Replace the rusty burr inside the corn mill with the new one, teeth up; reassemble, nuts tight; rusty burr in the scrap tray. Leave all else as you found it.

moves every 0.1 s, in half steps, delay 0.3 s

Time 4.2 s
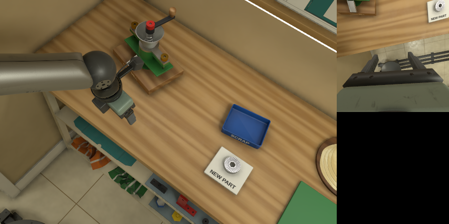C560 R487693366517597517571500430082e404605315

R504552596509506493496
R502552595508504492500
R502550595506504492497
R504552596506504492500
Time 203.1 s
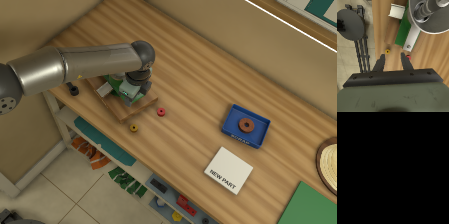C560 R494727386494600503541500591040e432631335

R502550493499496498500
R500528500
R500512500
hold
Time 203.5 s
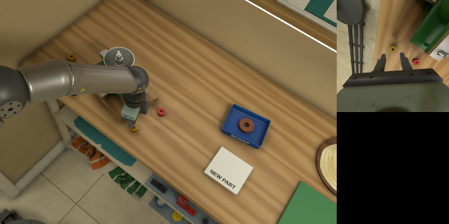C560 R495744380500600500529500596040e435635336

hold
hold
R500518500
R501536502
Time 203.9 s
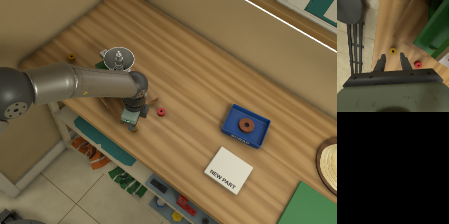C560 R495747380500600500528500596040e436635336

R501546502
R502544501
R500538500e506522515
R500526500
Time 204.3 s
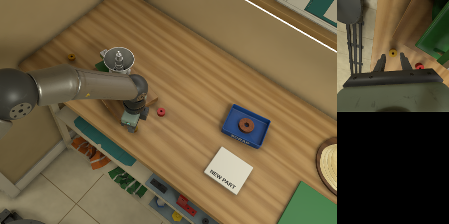C560 R495753381500600500528500596040e438639338

R498512501
hold
hold
R502500499500500500460
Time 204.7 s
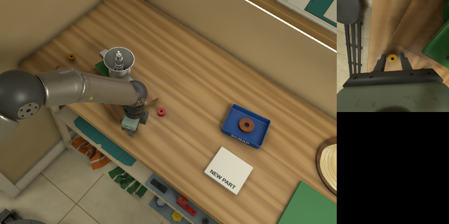C560 R495759381500600500528500596040e439642340

hold
R500500500
hold
hold
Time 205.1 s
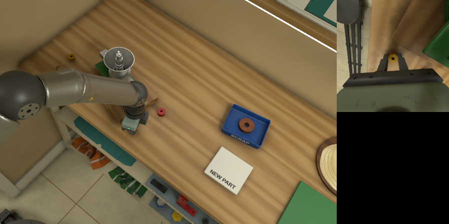C560 R495759380500600500528500596026e439642340

hold
R500476500
R500448500
R500420500
R501402502500498500500
R499390511500492500500
R498392521498486501500
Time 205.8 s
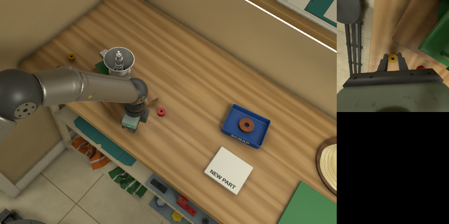C560 R495751380500600500528500596026e436637337

R498406544498472501500
R498422567500460500500
R500444581500450500500
R498468582500448500500
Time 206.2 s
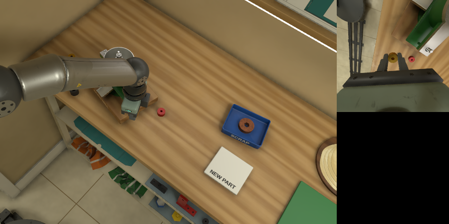C560 R495726386500600500516500599026e431629334

R498496559500462500500
R499514534500480500500
R502514514502492499500
hold
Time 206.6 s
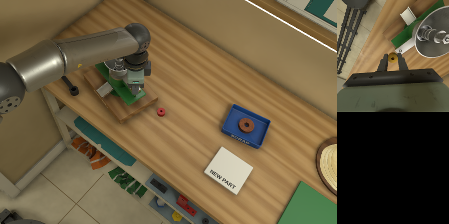C560 R494718401500600499484501599026e433636340

R500500500
R500500500500500500500
hold
hold
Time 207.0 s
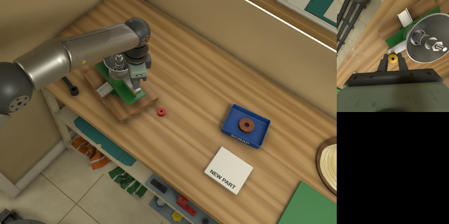C560 R494720403500600500478500598026e434638341

R500508500500476500500e501502504
R500516500500456500500
R498518501500460500500
R500518500501474502500
